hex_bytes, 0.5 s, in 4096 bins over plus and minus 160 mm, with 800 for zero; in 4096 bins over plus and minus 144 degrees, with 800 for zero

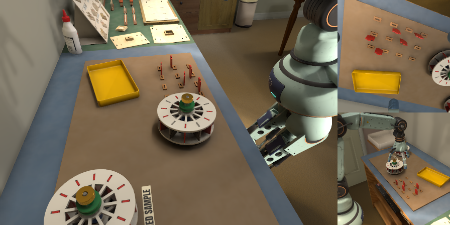R 100 179 767, 0 100 0, -4 0 -100, 142, tips 0 -82 147, 71 41 147, -71 41 147. Base. Camera 487, 0 66 75, 100 0 0

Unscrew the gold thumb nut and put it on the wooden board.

8008008008008008000008008008008008008008008008009CB800800
